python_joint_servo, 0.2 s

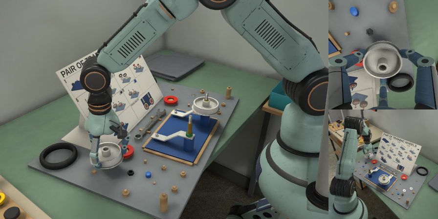R joints -28 34 91 -6 47 -8, 465 256 78, 1 0 -100, 77 64 1, 81, tips 0 -50 146, 42 24 146, -42 24 146. Torso joints 240. Base. Camera 35 789 644, 35 -77 -53, -91 -42 0
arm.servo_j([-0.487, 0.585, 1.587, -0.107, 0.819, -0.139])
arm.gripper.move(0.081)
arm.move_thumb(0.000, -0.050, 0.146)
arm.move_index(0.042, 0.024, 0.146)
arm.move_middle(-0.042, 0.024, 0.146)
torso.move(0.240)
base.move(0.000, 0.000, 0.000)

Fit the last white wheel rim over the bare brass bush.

arm.servo_j([-0.465, 0.452, 1.748, -0.103, 0.798, -0.401])
arm.gripper.move(0.066)
arm.move_thumb(0.000, -0.038, 0.145)
arm.move_index(0.024, 0.014, 0.143)
arm.move_middle(-0.025, 0.015, 0.143)
